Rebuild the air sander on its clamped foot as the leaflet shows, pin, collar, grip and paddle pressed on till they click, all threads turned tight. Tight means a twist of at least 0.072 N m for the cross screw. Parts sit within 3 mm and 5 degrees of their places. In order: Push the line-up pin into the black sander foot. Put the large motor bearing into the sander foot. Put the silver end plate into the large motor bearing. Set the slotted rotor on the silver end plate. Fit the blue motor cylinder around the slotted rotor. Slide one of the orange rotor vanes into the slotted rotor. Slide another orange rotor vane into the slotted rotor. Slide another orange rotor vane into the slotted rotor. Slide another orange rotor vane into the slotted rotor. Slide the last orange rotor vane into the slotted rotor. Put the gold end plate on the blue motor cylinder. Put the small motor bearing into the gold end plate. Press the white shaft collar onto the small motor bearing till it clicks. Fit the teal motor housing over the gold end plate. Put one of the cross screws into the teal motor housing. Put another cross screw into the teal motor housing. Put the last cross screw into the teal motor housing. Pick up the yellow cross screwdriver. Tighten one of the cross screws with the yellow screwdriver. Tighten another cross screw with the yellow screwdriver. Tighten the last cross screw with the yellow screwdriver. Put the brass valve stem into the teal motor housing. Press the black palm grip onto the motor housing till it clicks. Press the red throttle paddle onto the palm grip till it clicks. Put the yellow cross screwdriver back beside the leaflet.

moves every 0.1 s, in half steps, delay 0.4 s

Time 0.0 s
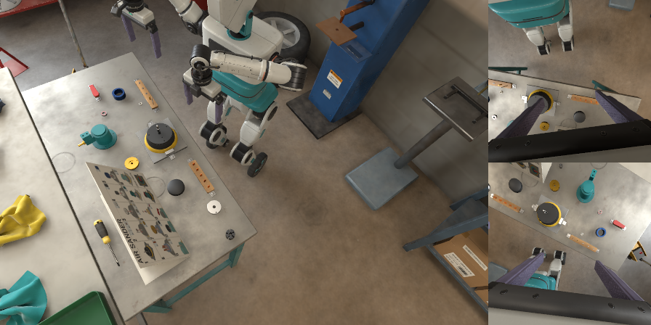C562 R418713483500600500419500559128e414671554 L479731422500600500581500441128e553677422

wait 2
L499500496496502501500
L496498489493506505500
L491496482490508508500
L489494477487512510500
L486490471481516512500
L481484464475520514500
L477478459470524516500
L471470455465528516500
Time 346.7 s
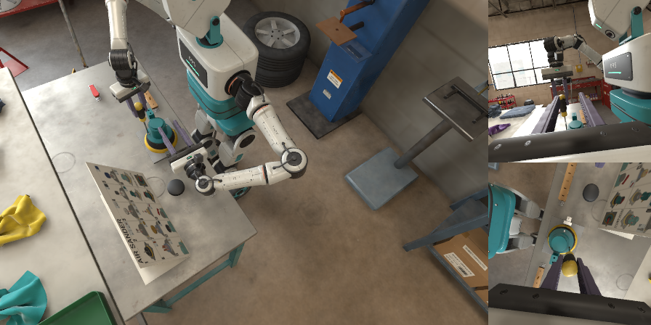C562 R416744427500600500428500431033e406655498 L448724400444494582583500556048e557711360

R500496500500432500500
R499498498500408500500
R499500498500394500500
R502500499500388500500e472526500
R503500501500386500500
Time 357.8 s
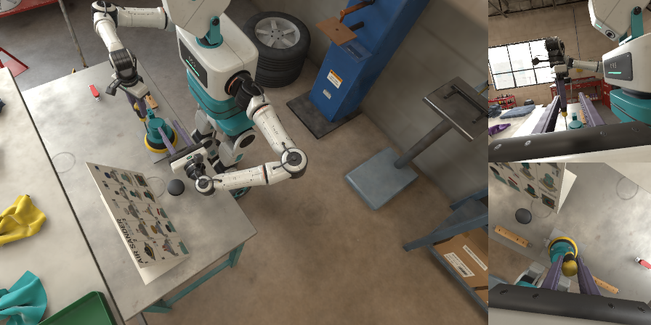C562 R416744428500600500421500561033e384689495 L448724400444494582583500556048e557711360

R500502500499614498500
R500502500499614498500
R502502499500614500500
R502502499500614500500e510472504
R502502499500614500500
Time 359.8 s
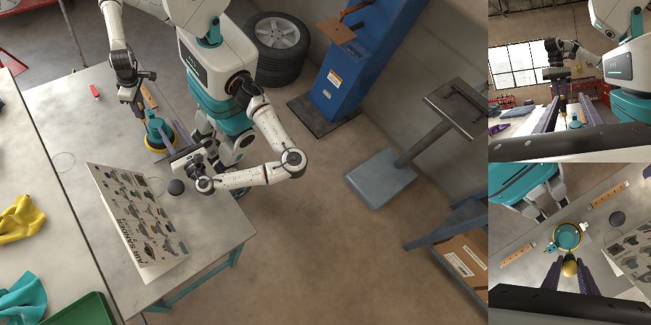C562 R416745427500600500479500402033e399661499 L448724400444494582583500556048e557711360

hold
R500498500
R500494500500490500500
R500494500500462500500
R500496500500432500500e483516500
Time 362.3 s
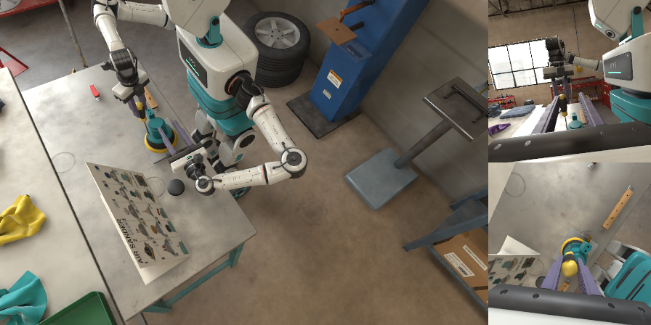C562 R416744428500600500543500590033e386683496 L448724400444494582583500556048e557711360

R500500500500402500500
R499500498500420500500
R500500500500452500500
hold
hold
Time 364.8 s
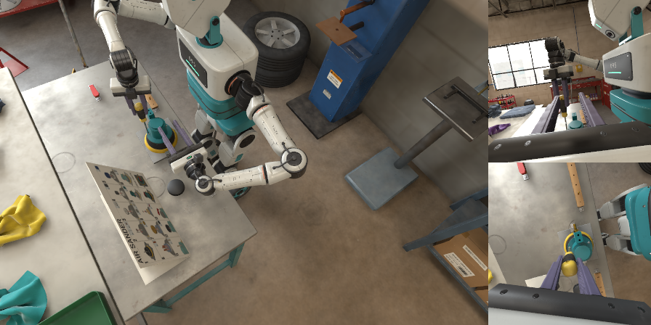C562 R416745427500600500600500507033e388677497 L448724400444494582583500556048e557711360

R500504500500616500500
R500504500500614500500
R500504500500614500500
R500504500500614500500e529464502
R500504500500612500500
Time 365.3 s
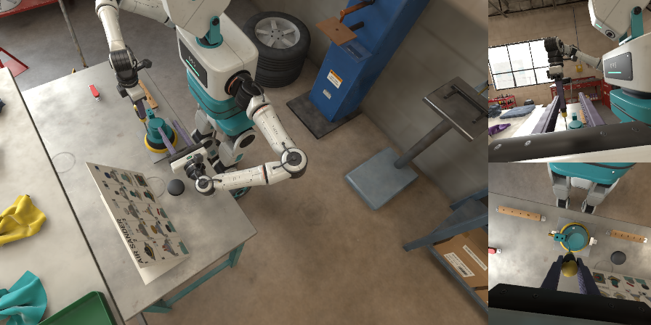C562 R416745427500600500552500415033e392670498 L448724400444494582583500556048e557711360

R500504500500600500500
R500504500500582500500
R500504500500548500500
hold
R500504500500502500500
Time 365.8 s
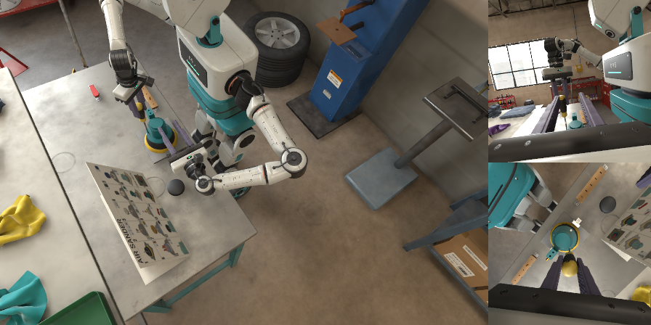C562 R416745427500600500451500413033e399661499 L448724400444494582583500556048e557711360

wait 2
R500500500500498500500
R502496499500490500500
R502496499500462500500
R500496500500432500500
R500498500500408500500
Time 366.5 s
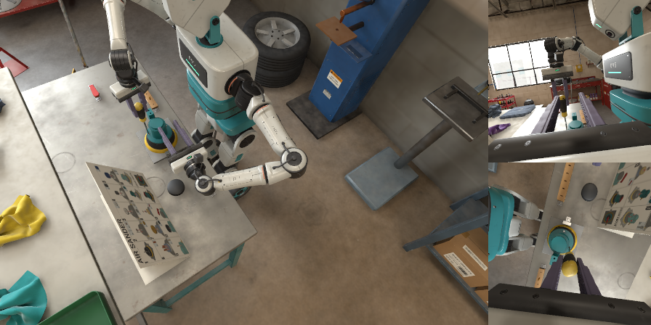C562 R416745427500600500427500432033e403657499 L448724400444494582583500556048e557711360

R499500498500394500500
R499500498500388500500
R500500500500386500500
R503500501500386500500
R503500501500388500500e484526498
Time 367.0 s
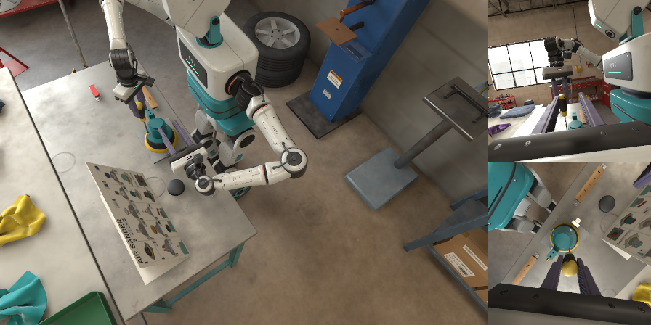C562 R416744427500600500467500406033e399661499 L448724400444494582583500556048e557711360

R500500500500388500500
R500500500500386500500
R500500500500386500500
R500500500500386500500
R502500499500386500500e490522496
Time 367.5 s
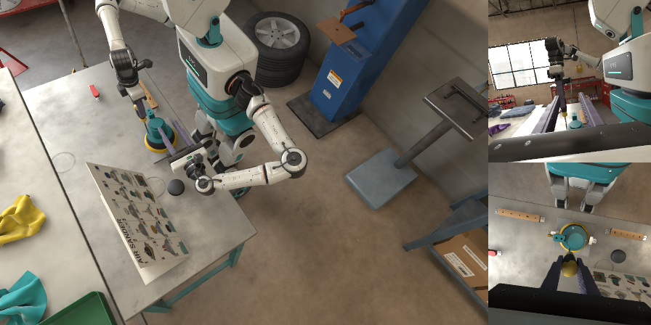C562 R416744427500600500567500426033e392670498 L448724400444494582583500556048e557711360

R502500499502388499500
R500500500500388500500
R499500503500386500500
R501500502500386500500
R500500500500386500500e494518496
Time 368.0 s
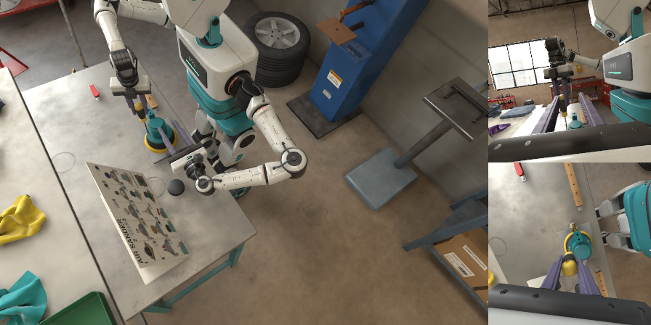C562 R416744427500600500597500525033e388678497 L448724400444494582583500556048e557711360

R500500500500386500500
R500500500502388499500
R498500501502388499500
R500500500500388500500
R500500500500400500500
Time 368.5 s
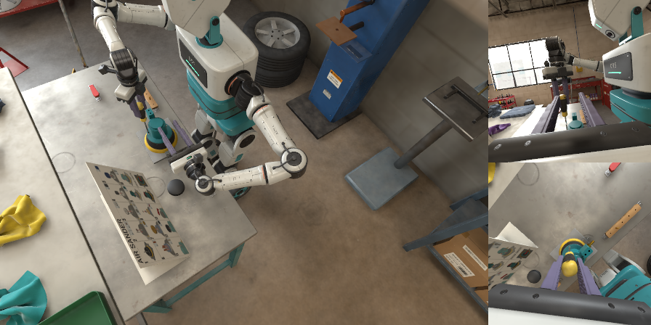C562 R416744428500600500523500597033e385685496 L448724400444494582583500556048e557711360

R500500500500420500500
R500500500500454500500
R500500500501484502500
hold
R500500500500500500500
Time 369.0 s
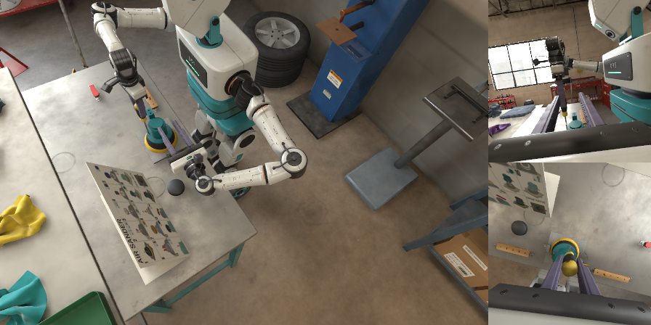C562 R416744428500600500428500569033e384691494 L448724400444494582583500556048e557711360

hold
R500504500
R500506500500506500500
R501504502500534500500e501490504
R500504500500566500500
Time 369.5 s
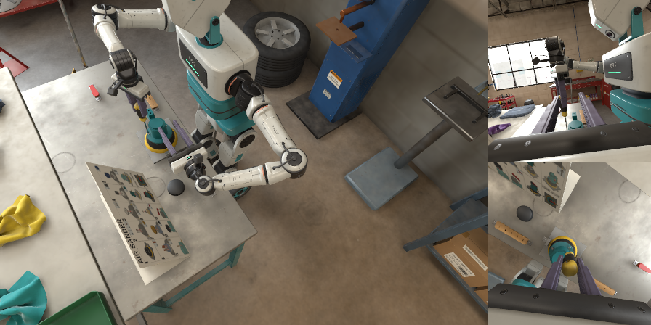C562 R416744427500600500415500552033e384692494 L448724400444494582583500556048e557711360

R500504500501592497500
R500504500501604497500
R503502501500582500500
R503502501500552500500
R502502499500540500500
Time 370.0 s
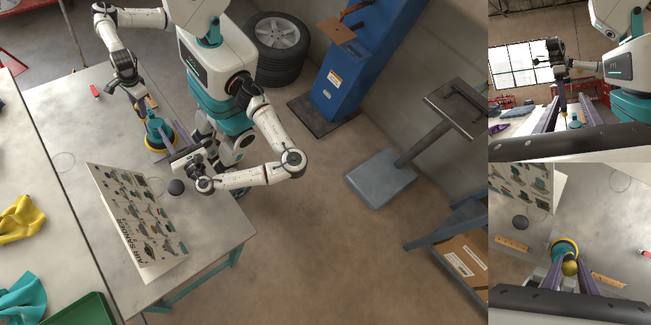C562 R416745428499600500431500572033e384690494 L448724400444494582583500556048e557711360

R500502500501538497500e501490504
R500502500499536498500
R503504501500536500500
R502504499500538500500
R500504500501538497500
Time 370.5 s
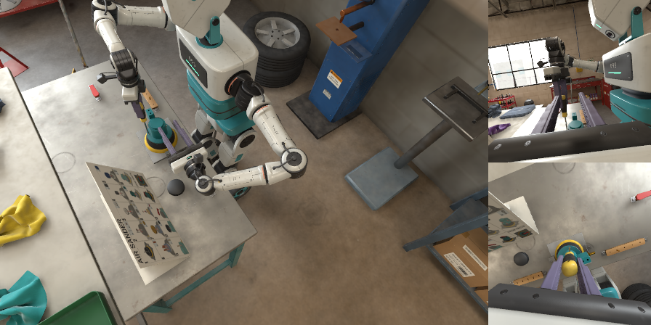C562 R416745428499600500492500600033e385687495 L448724400444494582583500556048e557711360

R500504500501538497500
R502504499499538498500
R502504499500536500500
R502504499500542500500
R500504500499570498500
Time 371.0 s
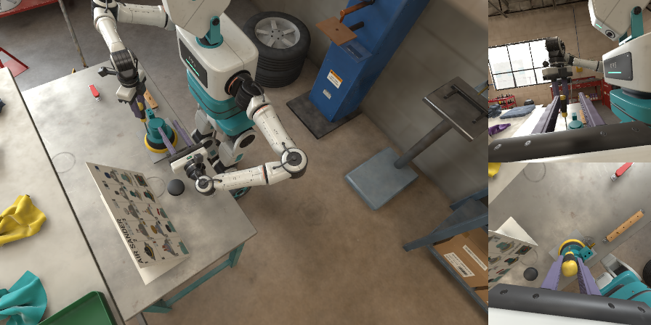C562 R416745427499600500528500596033e385685496 L448724400444494582583500556048e557711360

R500504500499592498500e507478506
R500504500499578498500
R502504499500552500500
R502504499500540500500
R502504499499538498500
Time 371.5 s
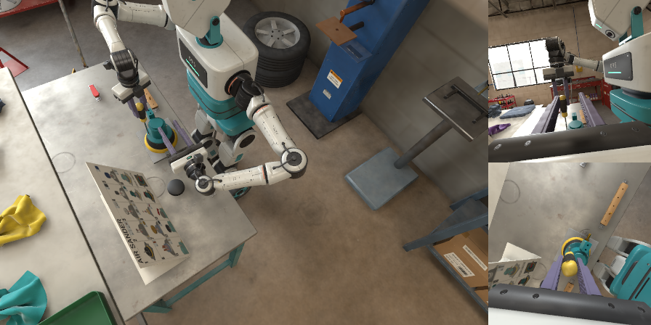C562 R416745427499600500568500573033e386682496 L448724400444494582583500556048e557711360

R500504500499538498500
R500504500499538498500
R501504497499536498500
R501504497500536500500
R502504499500538500500
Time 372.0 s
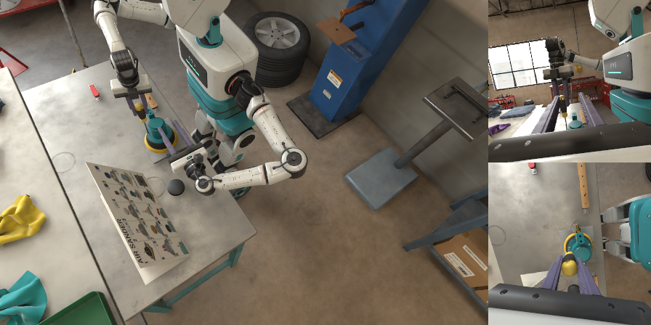C562 R416745427499600500596501527033e388678497 L448724400444494582583500556048e557711360

R500504500499538498500
R500504500499536498500
R500504500499542498500
R501504497500570500500e512480502
R501504497500598500500
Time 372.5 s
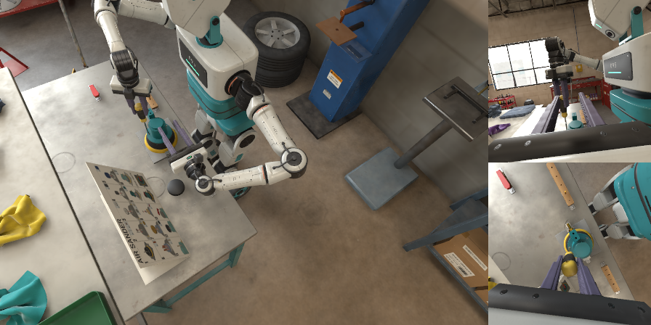C562 R416745427499600500600501490033e389676497 L448724400444494582583500556048e557711360

R500504500500610500500
R500504500500614500500
R500504500500614500500e523468504
R500504500500614500500
R500504500500614500500
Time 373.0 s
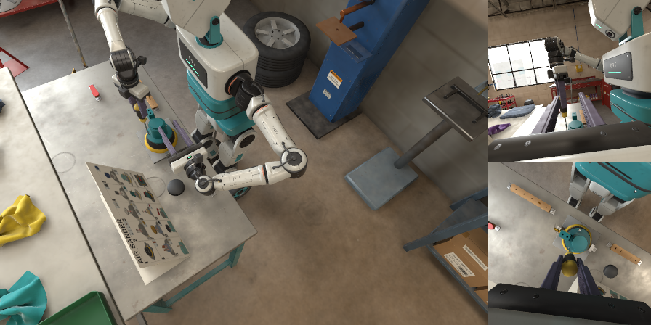C562 R416745427500600500577501436033e391672498 L448724400444494582583500556048e557711360

R500504500500608500500
R500504500500576500500
R500504500500544500500
R500504500500530500500
R500504500500526500500
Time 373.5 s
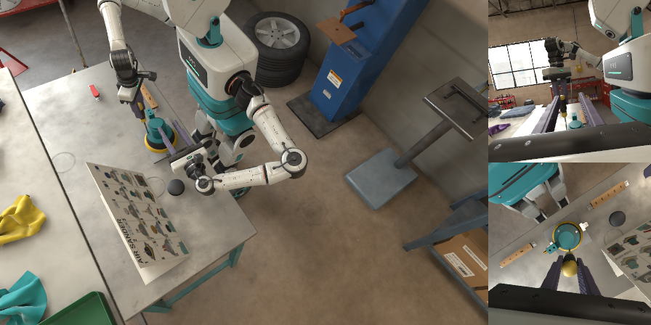C562 R416745427500600500479500402033e397664499 L448724400444494582583500556048e557711360

R500504500500524500500
R500504500500522500500
R500504500500514500500
hold
hold
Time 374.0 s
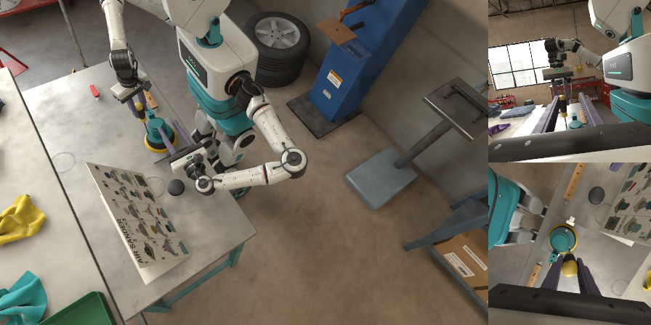C562 R416745427500600500435500424033e400660499 L448724400444494582583500556048e557711360

R500500500
R500496500500490500500
R500494500500462500500
R500496500500432500500
R502500499500408500500e480522497
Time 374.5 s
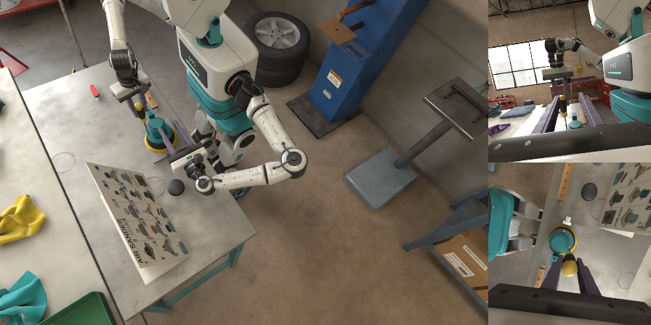C562 R416745427500600500427500432033e401659499 L448724400444494582583500556048e557711360

R501500497500394500500
R499500498500388500500
R500500500500386500500
R500500500500386500500
R500500500500388500500
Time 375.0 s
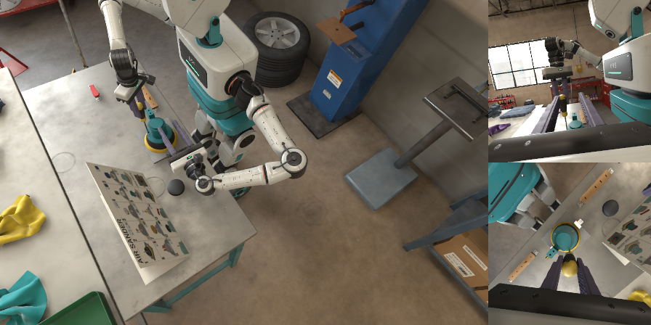C562 R416744427500600500476500403033e398662499 L448724400444494582583500556048e557711360

R500500500500388500500e486524497
R501500502500386500500
R503500501500386500500
R500500500500386500500
R500500500500386500500
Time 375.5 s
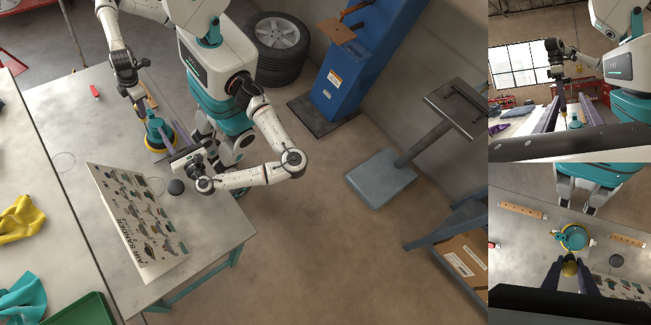C562 R416744427500600500575500433033e391672498 L448724400444494582583500556048e557711360

R500500500500388500500
R501500502500388500500e492518497
R501500502500386500500
R500500500500386500500
R500500500502386499500
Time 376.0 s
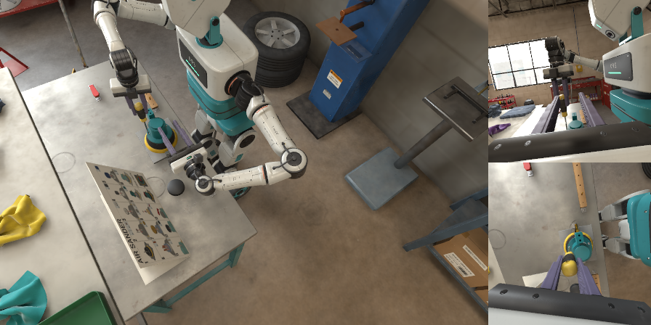C562 R416744427500600500594500535033e387679497 L448724400444494582583500556048e557711360

R500500500502386499500
R500500500500386500500
R500500500500386500500e497514497
R498500501500390500500
R500500500500402500500
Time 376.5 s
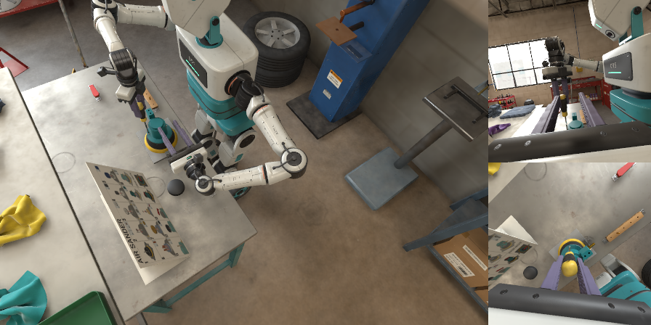C562 R416744428500600500512500599033e385686495 L448724400444494582583500556048e557711360

R500500500500420500500
R500500500500452500500
R500500500
hold
hold
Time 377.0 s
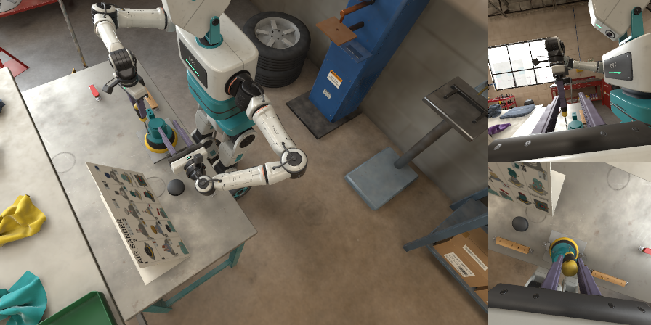C562 R416744428500600500423500564033e384691494 L448724400444494582583500556048e557711360

R500504500
R500506500500506500500
R501506502500534500500
R501504502500566500500
R500504500502592499500
R502502499501608497500e504480505
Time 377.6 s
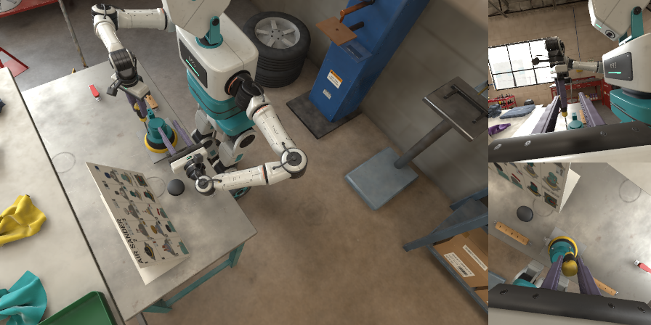C562 R416745427500600500415500553033e384692494 L448724400444494582583500556048e557711360

R503502501500614500500
R503502501500614500500
R500502500499614498500
R500502500499614498500
R502502499499614498500e509474505
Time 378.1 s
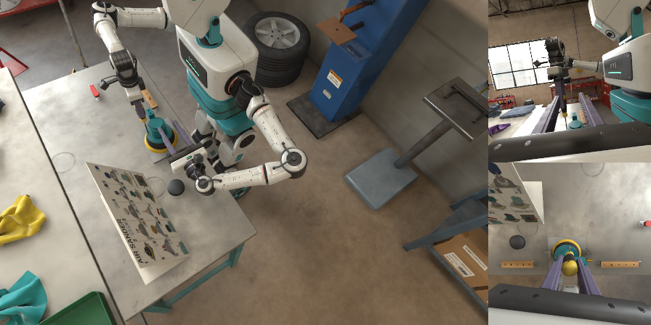C562 R416745427500600500466500594033e384689495 L448724400444494582583500556048e557711360

R502502499499614498500
R502502499499614498500
R502502499499614498500
R501504497499614498500
R501504497499612498500e512474504
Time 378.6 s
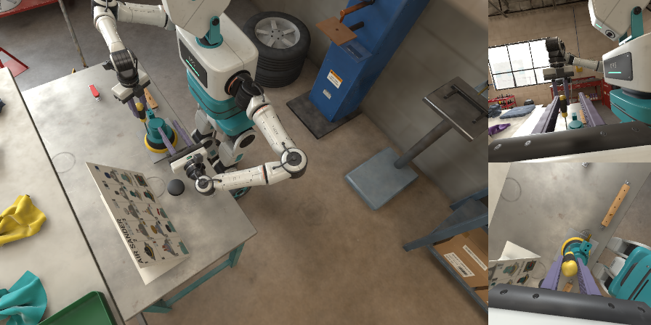C562 R416745428499600500568500574033e386683496 L448724400444494582583500556048e557711360

R499504498500612500500
R500504500500614500500
R500504500500614500500
R500504500500614500500
R500504500500614500500e521468504
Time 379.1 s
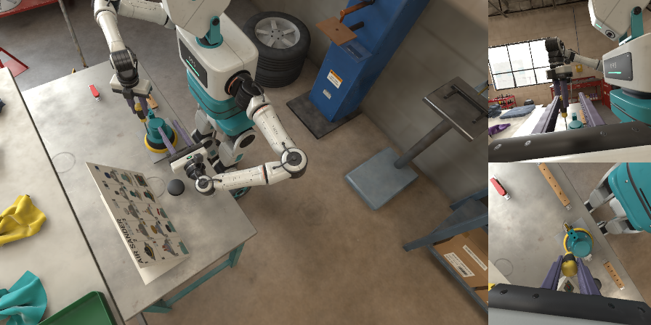C562 R416745427500600500597500474033e389676497 L448724400444494582583500556048e557711360

R500504500500614500500
R500504500500614500500
R500504500500608500500
R500504500500578500500
R500500500500488500500
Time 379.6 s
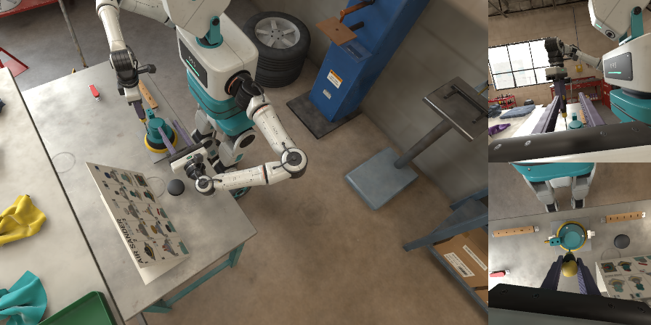C562 R416745427500600500522500402033e394668498 L448724400444494582583500556048e557711360

hold
hold
hold
hold
R499502498500514500500
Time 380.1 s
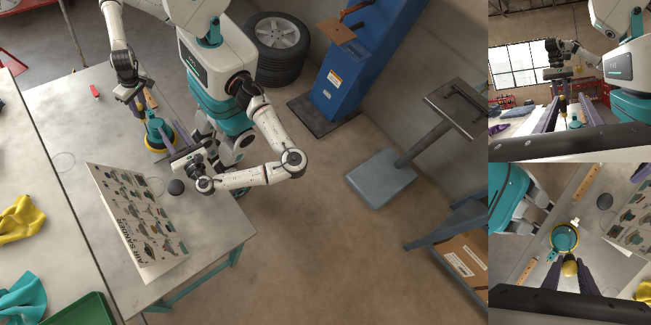C562 R416745427499600500460500408033e397663499 L448724400444494582583500556048e557711360

R497502499500530500500
R497502499500534500500
R498502501500530500500
R500502500500518500500
hold
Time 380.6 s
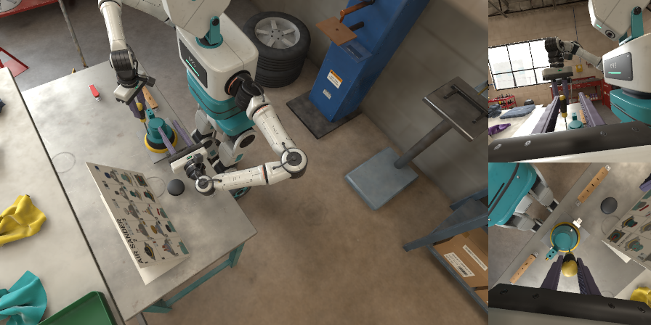C562 R416745427500600500459500409033e397664499 L448724400444494582583500556048e557711360

hold
R500502500500496500500
R500498500500490500500
R500480500500492500500
R500458500500496500500
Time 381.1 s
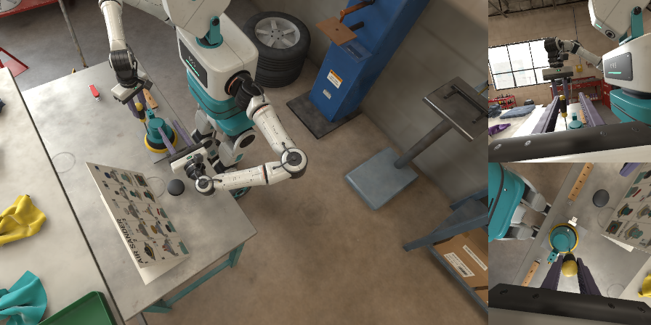C562 R416745427500600500444500417033e398662499 L448724400444494582583500556048e557711360

R500430500
R500412500500496500500
R502408499500486500500
R506420498500470500500
R510452498500450500500
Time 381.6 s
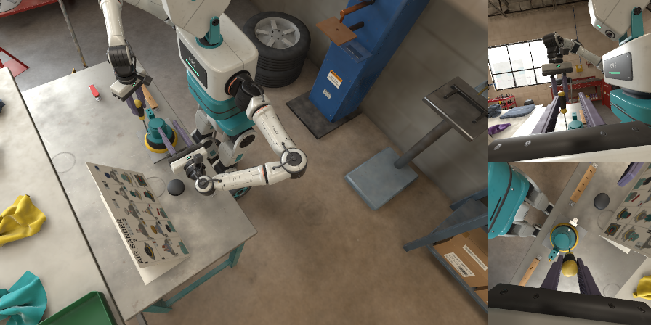C562 R416739427500600500449500414033e399661500 L448724400444494582583500556048e557711360

R514482499500434500500
R514496499500428500500
R514498497500426500500
R514500499500426500500e494510490
R514502499500428500500
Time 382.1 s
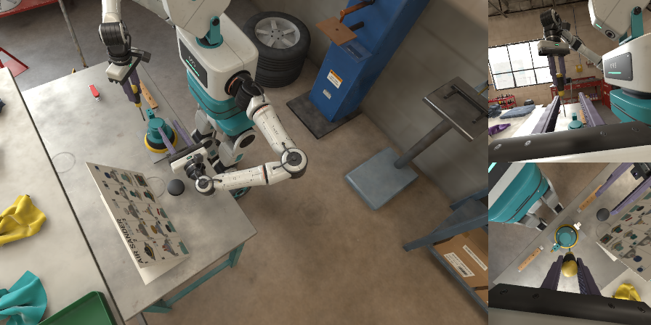C562 R417720427500600500476500403033e402658501 L448724400444494582583500556048e557711360

R514502499500428500500
R512500497500426500500
R512500497500426500500
R514502499500428500500
R514502499500428500500
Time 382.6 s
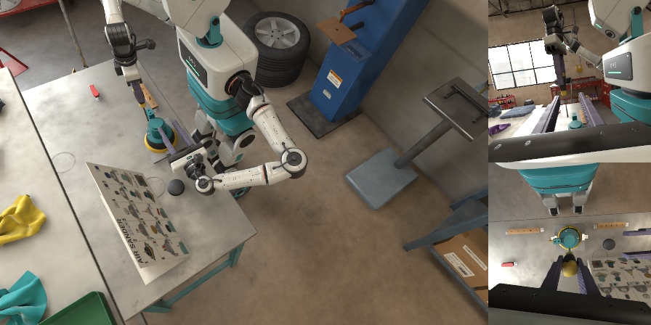C562 R421719427500600500545500411033e399661498 L448724400444494582583500556048e557711360

R514500499500426500500
R514500499500426500500
R514500497499428498500
R514502497499428498500
R514502499500428500500
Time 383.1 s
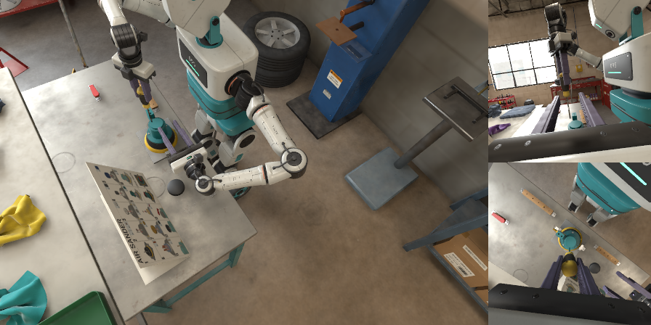C562 R425720426500600500592500461033e397666494 L448724400444494582583500556048e557711360

R513500499500432500500
R513500499500440500500e506498498 L499500503
R510500498500456500500e509484505 L490500517
R506498500500472500500e506488504 L478500532
R502500499500484500500 L470500544
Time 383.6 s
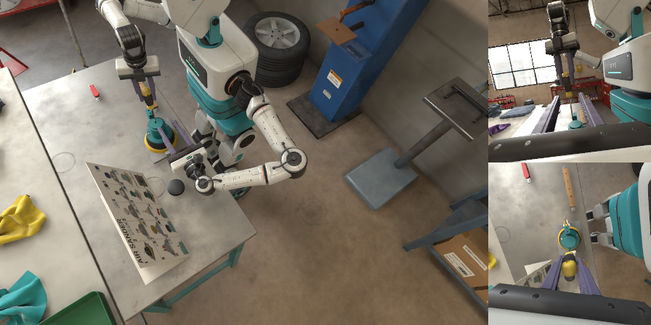C562 R429720425500600500596500529033e395671491 L448724400444494582583500556048e557711360

L464500551
L463500553
L463502553
L463500553
L464500551
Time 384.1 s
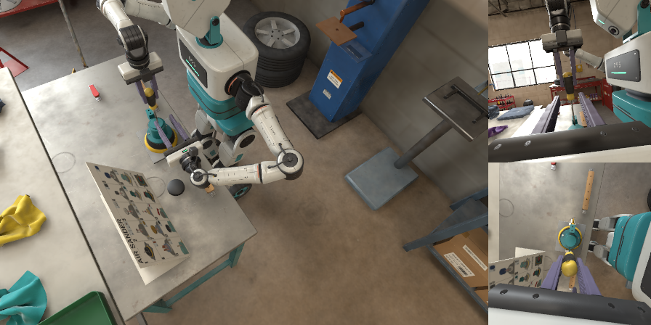C562 R430720425500600500582500558033e397670490 L442724408444494583583500556048e554711358

L470500544
L478500532e471492492
L488500518
L496500506500500500460
L500500500500500500460
